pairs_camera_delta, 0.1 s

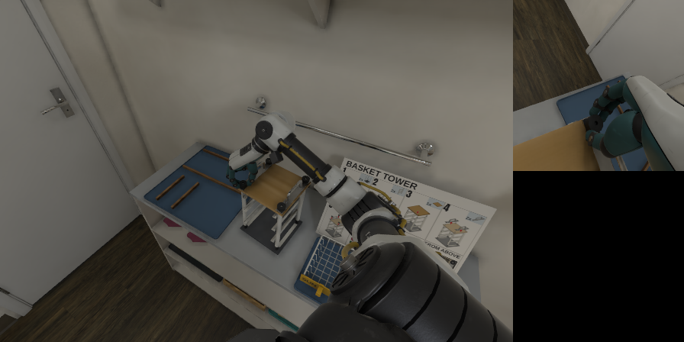R -41 37 741, 1 73 68, -100 5 -4, 18, tips 15 30 124, 23 64 125, 7 62 125, -10 40 61, -21 40 55. Base. Head -43 43. Camera 786, 0 -73 -68

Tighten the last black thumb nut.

position x=+0 y=+0 z=-1 rotation rx=+0.3 ry=+17.5 rz=+16.9 grip=-15 thumb thumb_x=+1 thumb_y=+11 thumb_z=-3 index index_x=+0 index_y=-3 index_z=-1 middle middle_x=-1 middle_y=-5 middle_z=-1 ring ring_x=+0 ring_y=+0 ring_z=-2 little little_x=+0 little_y=+0 little_z=-2 | base forward=+0 left=+0 turn_left=+0.0 | head pan=+0.1 tilt=-0.1
